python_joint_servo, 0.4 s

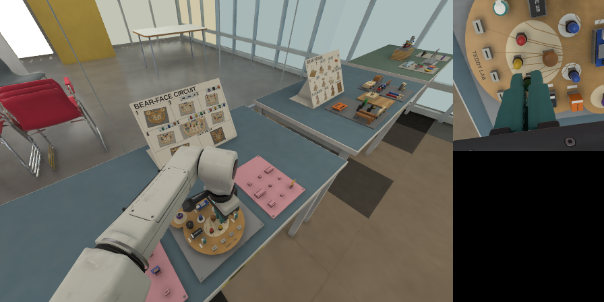R joints -55 74 103 107 -71 -83 34, 726 -17 71, 0 0 -100, 100 1 0, 8. Torso joints 457. Base. Camera 507 142 584, 57 -47 -67, -63 -78 0
arm.servo_j([-0.951, 1.293, 1.795, 1.866, -1.240, -1.445, 0.599])
arm.gripper.move(0.008)
torso.move(0.457)
base.move(0.000, 0.000, 0.000)

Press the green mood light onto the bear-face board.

arm.servo_j([-0.925, 1.261, 1.812, 1.845, -1.207, -1.430, 0.582])
arm.gripper.move(0.000)
